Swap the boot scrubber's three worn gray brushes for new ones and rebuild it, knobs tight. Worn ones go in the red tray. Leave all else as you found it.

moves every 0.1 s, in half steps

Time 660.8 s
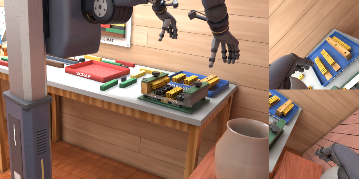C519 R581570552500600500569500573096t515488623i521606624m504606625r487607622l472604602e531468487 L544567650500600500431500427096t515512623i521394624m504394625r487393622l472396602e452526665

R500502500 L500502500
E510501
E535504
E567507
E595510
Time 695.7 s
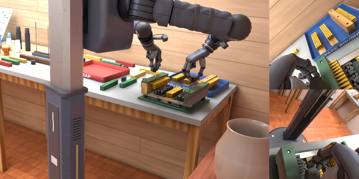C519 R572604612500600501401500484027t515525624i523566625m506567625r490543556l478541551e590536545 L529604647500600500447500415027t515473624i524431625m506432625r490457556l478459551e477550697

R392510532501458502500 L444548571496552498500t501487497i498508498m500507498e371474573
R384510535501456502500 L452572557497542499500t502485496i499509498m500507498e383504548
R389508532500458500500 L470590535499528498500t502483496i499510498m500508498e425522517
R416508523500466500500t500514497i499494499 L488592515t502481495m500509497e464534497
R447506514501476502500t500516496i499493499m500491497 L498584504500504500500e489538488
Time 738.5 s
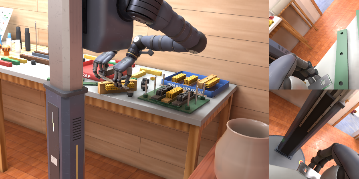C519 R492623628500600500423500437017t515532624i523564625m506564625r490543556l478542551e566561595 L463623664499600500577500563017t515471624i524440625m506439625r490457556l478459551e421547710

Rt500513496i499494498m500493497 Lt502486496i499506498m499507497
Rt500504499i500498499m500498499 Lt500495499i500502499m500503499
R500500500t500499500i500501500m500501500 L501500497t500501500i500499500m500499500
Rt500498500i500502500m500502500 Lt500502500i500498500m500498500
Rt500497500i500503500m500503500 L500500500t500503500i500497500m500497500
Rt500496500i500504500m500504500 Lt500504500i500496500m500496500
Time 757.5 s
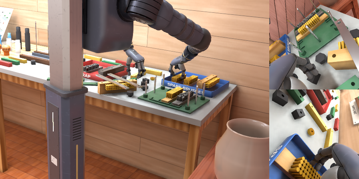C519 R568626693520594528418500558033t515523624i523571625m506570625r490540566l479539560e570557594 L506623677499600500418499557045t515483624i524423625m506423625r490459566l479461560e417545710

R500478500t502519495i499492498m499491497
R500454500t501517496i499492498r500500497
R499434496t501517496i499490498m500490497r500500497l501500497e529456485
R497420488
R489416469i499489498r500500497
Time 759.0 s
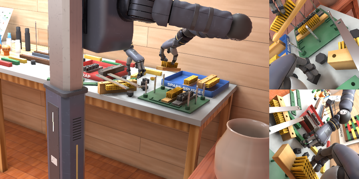C519 R547593642514593535419490558028t515526624i523570625m506567625r490541557l478541551e590536542 L506623677499600500418499557045t515483624i524423625m506423625r490459566l479461560e417545710

R470536424r499502499l500501500e490510435
R482562456499498503500e491518470
R493580486e493532497
R500586500e495536511
R501582502e495534513
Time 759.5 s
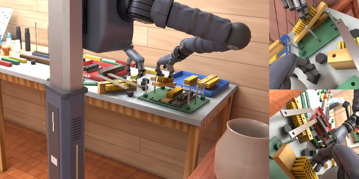C519 R542610632512593535419488557028t515526624i523570625m506567625r490543556l478542551e588543534 L506623677499600500418499557045t515483624i524423625m506423625r490459566l479461560e417545710

R500566500e495528511
R499548498e496520508
R501526497e498508504
R500508500
L502502499
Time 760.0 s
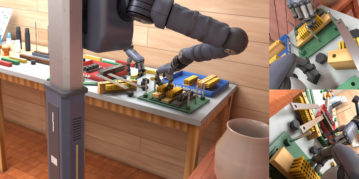C519 R542621632512593535419488557028t515526624i523570625m506568625r490543556l478542551e587547536 L506623677499600500418499557045t515483624i524423625m506423625r490459566l479461560e417545710

R500502500
R500498500
R500484500
R500468500
R500462500
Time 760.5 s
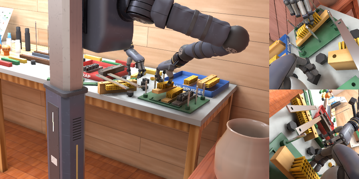C519 R542617632512593535419488557028t515527624i523570625m506568625r490543556l478542551e587546535 L506623677499600500418499557045t515483624i524423625m506423625r490459566l479461560e417545710

R500466500
R500480500
hold
hold
hold
R499518496515502504500
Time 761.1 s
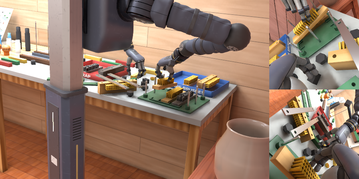C519 R542612632512593535419488557028t515527624i523570625m506568625r490543556l478542551e588544534 L506623677499600500418499557045t515483624i524423625m506423625r490459566l479461560e417545710

R500536493529502507500
R503540491528502505500
R503534493521502505500i499488497m500493498
R502524496511502502500
R503510501
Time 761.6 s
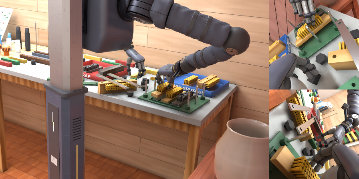C519 R542620631509584553421473555028t514527624i524570625m506568625r490543556l478542551e586546530 L507623677499600500418499557045t515483624i524423625m506423625r490459566l479461560e417545710

R500504500502500499500
hold
hold
R499504498503500501500
R499508498504500499500e490518485
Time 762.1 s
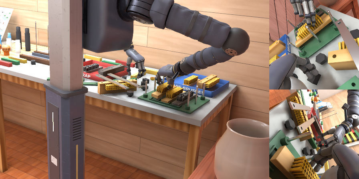C519 R542621631509583554421473555028t514527624i524570625m507568626r490543556l478542551e586547530 L506623677499600500418499557045t515483624i524423625m506423625r490459566l479461560e417545710

R501510497504500499500
R501510497
R499508498t503516495
R499504498
R499504498498500501500
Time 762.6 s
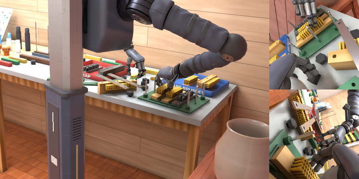C519 R542622630509582556421472555028t515526624i524570625m507567625r490543556l478542551e583551527 L506623677499600500418499557045t515483624i524423625m506423625r490459566l479461560e417545710

R500504500497500502500
hold
hold
R502502499
R503502498
